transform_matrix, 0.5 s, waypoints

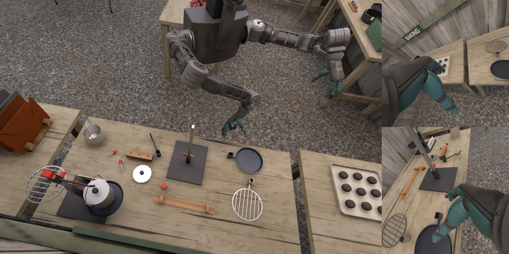R 550 -62 148, 74 -6 -67, -42 -82 -39, 96, tips 15 -12 123, 24 105 124, 6 106 126, -10 40 66. L 556 324 418, 0 0 -100, -100 0 0, 96, tips 15 12 123, 21 -106 124, 4 -106 125, -13 -107 122. Base. Camera 954 -528 1063, -49 23 -84, 33 94 7
right matrix: 0.526 -0.422 0.738 0.550 -0.575 -0.816 -0.057 -0.062 0.627 -0.394 -0.672 0.148; gripper: 0.096; thumb: 0.015 -0.012 0.123; index: 0.024 0.105 0.124; middle: 0.006 0.106 0.126; ring: -0.010 0.040 0.066
left matrix: 0.000 -1.000 -0.001 0.556 -1.000 0.000 0.000 0.324 0.000 0.001 -1.000 0.418; gripper: 0.096; thumb: 0.015 0.012 0.123; index: 0.021 -0.106 0.124; middle: 0.004 -0.106 0.125; ring: -0.013 -0.107 0.122
base: 0.000 0.000 0.000

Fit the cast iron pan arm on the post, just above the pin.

right matrix: 0.475 -0.440 0.762 0.554 -0.589 -0.803 -0.097 -0.066 0.654 -0.403 -0.641 0.152; index: 0.023 0.105 0.124; middle: 0.006 0.105 0.125
